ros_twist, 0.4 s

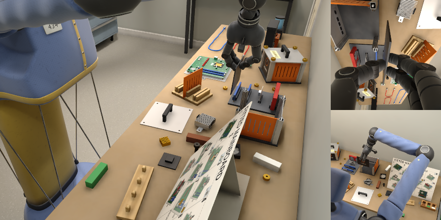R 749 143 240, -5 38 -92, -100 2 7, 0, tips 0 -11 176, 15 10 177, -15 9 178. Base. Camera 837 -772 662, -30 76 -57, 93 37 1

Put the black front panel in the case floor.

twist: {linear: {x: 0.067, y: -0.035, z: -0.031}, angular: {x: 0.03, y: 0.00, z: 0.09}}
gripper: {position: 0.000}
thumb: {thumb_x: 0.000, thumb_y: 0.000, thumb_z: 0.000}
index: {index_x: 0.000, index_y: 0.000, index_z: 0.000}
middle: {middle_x: 0.000, middle_y: 0.000, middle_z: 0.000}
cmd_vel: {linear: {x: 0.000, y: 0.000}, angular: {z: 0.000}}
